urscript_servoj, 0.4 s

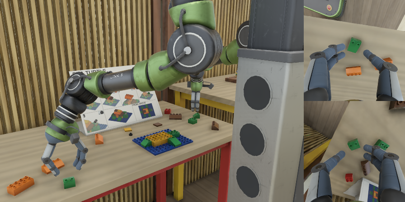R joints -6 16 57 -36 -48 -118, 592 -218 58, 0 0 -100, -79 61 0, 44, tips 0 -31 146, 12 30 147, -12 30 147. L joints 41 -18 95 -40 -63 -102, 247 447 59, 1 -1 -100, -26 97 -1, 44, tips 0 31 146, 12 -30 147, -12 -30 147. Torso joints 785. Base. Camera -451 475 438, 88 -38 -27, -40 -92 -1
servoj([-0.0995, 0.2808, 0.9964, -0.6352, -0.8368, -2.0585]) # right
rq_move(166) # right
set_thumb([0.000, -0.031, 0.146]) # right
set_index([0.012, 0.030, 0.147]) # right
set_middle([-0.012, 0.030, 0.147]) # right
servoj([0.7168, -0.3197, 1.6558, -0.6942, -1.0973, -1.7748]) # left
rq_move(167) # left
set_thumb([0.000, 0.031, 0.146]) # left
set_index([0.012, -0.030, 0.147]) # left
set_middle([-0.012, -0.030, 0.147]) # left
set_torso([0.785])
set_base([0.000, 0.000, 0.0000])

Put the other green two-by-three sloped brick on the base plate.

rq_move(165) # right
set_thumb([0.000, -0.031, 0.145]) # right
servoj([0.7144, -0.3075, 1.6215, -0.7082, -1.0871, -1.7482]) # left
rq_move(166) # left
set_middle([-0.012, -0.029, 0.147]) # left
set_base([0.000, 0.000, 0.0001])
